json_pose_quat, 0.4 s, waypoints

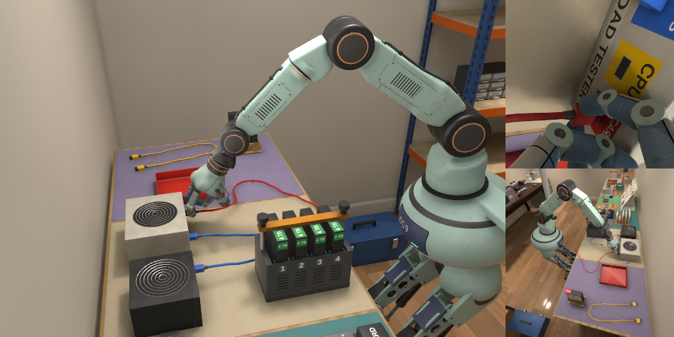R 649 -118 60, 51 -9 -86, 84 -14 52, 25, tips 0 29 102, 11 -8 139, -18 -6 143. Base. Camera 688 898 757, -18 -85 -49, -98 22 -2
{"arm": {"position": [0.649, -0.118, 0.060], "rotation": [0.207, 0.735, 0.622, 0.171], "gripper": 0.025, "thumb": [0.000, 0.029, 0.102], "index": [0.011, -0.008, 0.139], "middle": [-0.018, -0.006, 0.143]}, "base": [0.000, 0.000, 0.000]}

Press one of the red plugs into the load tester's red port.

{"arm": {"position": [0.653, -0.122, 0.059], "rotation": [0.217, 0.722, 0.636, 0.166], "gripper": 0.010, "thumb": [0.000, 0.029, 0.103], "index": [-0.010, -0.006, 0.127], "middle": [0.007, -0.004, 0.132]}}
